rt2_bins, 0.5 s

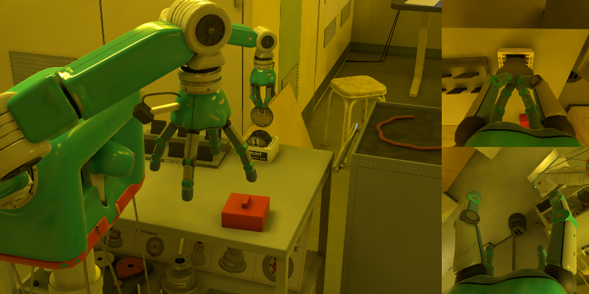R 418 -311 1355, 0 0 -100, -1 100 0, 126, tips 0 -73 123, 72 0 123, 0 72 123, -72 0 123. L 291 753 1040, 0 -1 -100, 76 65 0, 0, tips 0 6 123, 7 0 123, 0 -7 122, -7 0 123. Base. Camera 664 -1104 1777, -24 87 -42, 97 26 -1

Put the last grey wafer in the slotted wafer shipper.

0 128 128 128 128 128 128 0 128 128 128 128 128 128 128 128 128 128 128 128 128 128 116 132 126 126 255 128 128 128 128 128 128 128 128 128 128 128 128 128 128 128
